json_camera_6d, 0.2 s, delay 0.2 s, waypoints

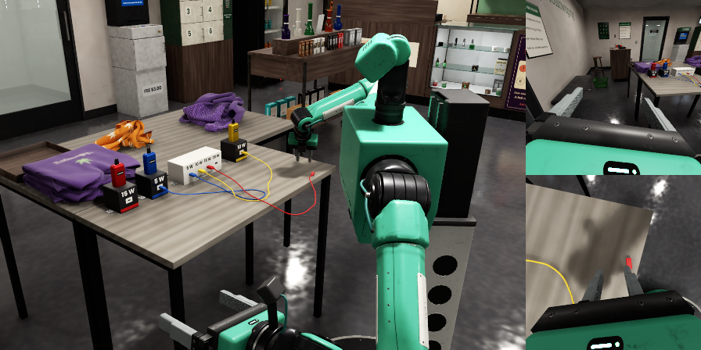R 165 -68 1941, 9 66 74, 98 9 -20, 38. L -96 203 723, -77 -19 61, 64 -9 77, 110. Base. Camera 772, 1 -92 -39
{"right": {"position": [0.165, -0.068, 1.941], "rotation": [0.196, -0.742, 0.641, 0.976, 0.086, -0.200], "gripper": 0.038}, "left": {"position": [-0.096, 0.203, 0.723], "rotation": [0.089, -0.977, -0.192, 0.637, -0.092, 0.766], "gripper": 0.110}, "base": [0.000, 0.000, 0.000]}

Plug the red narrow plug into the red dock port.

{"right": {"position": [0.203, -0.055, 1.950], "rotation": [0.291, -0.733, 0.614, 0.946, 0.124, -0.301], "gripper": 0.038}, "left": {"position": [-0.097, 0.204, 0.722], "rotation": [0.090, -0.977, -0.192, 0.636, -0.092, 0.766], "gripper": 0.110}, "base": [0.000, 0.000, 0.000]}
